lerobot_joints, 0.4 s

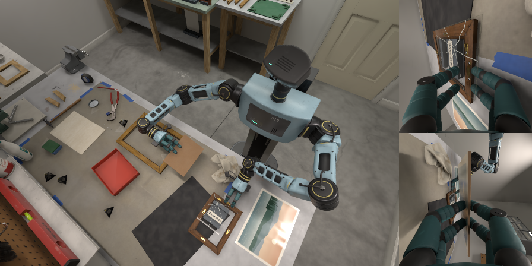R joints 22 63 -12 80 144 -94 -84, 448 -304 161, 0 99 -17, 0 17 99, 0, tips 19 -5 128, 19 8 130, -19 8 130, -19 -5 128. L joints 98 21 -120 122 30 -82 118, 486 41 31, 79 0 -62, -62 0 -79, 20, tips 19 18 131, 19 -18 131, -19 -18 131, -19 18 131. Torso joints 660. Base. Camera 702 73 1047, -38 -33 -86, -57 82 -6
{"right_j1.pos": 21.8, "right_j2.pos": 62.6, "right_j3.pos": -11.9, "right_j4.pos": 80.2, "right_j5.pos": 143.6, "right_j6.pos": -94.5, "right_j7.pos": -84.1, "right_grip.pos": 0, "right_thumb_x.pos": 18.6, "right_thumb_y.pos": -4.8, "right_thumb_z.pos": 127.5, "right_index_x.pos": 18.6, "right_index_y.pos": 7.6, "right_index_z.pos": 130.4, "right_middle_x.pos": -18.6, "right_middle_y.pos": 7.9, "right_middle_z.pos": 130.5, "right_ring_x.pos": -18.6, "right_ring_y.pos": -4.6, "right_ring_z.pos": 128.1, "left_j1.pos": 97.9, "left_j2.pos": 20.9, "left_j3.pos": -120.5, "left_j4.pos": 122.1, "left_j5.pos": 29.7, "left_j6.pos": -81.8, "left_j7.pos": 118.2, "left_grip.pos": 18, "left_thumb_x.pos": 18.5, "left_thumb_y.pos": 17.8, "left_thumb_z.pos": 131.0, "left_index_x.pos": 18.6, "left_index_y.pos": -18.2, "left_index_z.pos": 131.4, "left_middle_x.pos": -18.6, "left_middle_y.pos": -18.3, "left_middle_z.pos": 130.9, "left_ring_x.pos": -18.6, "left_ring_y.pos": 17.8, "left_ring_z.pos": 131.3, "t1.pos": 660.0, "forward.pos": 0.0, "left.pos": 0.0, "turn_left.pos": 0.0}

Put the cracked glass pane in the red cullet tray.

{"right_j1.pos": 21.9, "right_j2.pos": 62.6, "right_j3.pos": -12.0, "right_j4.pos": 80.1, "right_j5.pos": 143.6, "right_j6.pos": -94.5, "right_j7.pos": -84.1, "right_grip.pos": 0, "right_thumb_x.pos": 18.6, "right_thumb_y.pos": 11.2, "right_thumb_z.pos": 119.5, "right_index_x.pos": 18.6, "right_index_y.pos": -32.4, "right_index_z.pos": 93.4, "right_middle_x.pos": -18.6, "right_middle_y.pos": -32.1, "right_middle_z.pos": 93.5, "right_ring_x.pos": -18.6, "right_ring_y.pos": 25.5, "right_ring_z.pos": 107.9, "left_j1.pos": 97.9, "left_j2.pos": 21.2, "left_j3.pos": -120.4, "left_j4.pos": 121.3, "left_j5.pos": 29.6, "left_j6.pos": -81.0, "left_j7.pos": 117.7, "left_grip.pos": 6, "left_thumb_x.pos": 18.5, "left_thumb_y.pos": 15.6, "left_thumb_z.pos": 131.1, "left_index_x.pos": 18.6, "left_index_y.pos": -8.0, "left_index_z.pos": 131.4, "left_middle_x.pos": -18.6, "left_middle_y.pos": -11.1, "left_middle_z.pos": 130.9, "left_ring_x.pos": -18.6, "left_ring_y.pos": 8.4, "left_ring_z.pos": 131.3, "t1.pos": 660.0, "forward.pos": 0.2, "left.pos": 0.1, "turn_left.pos": 0.0}
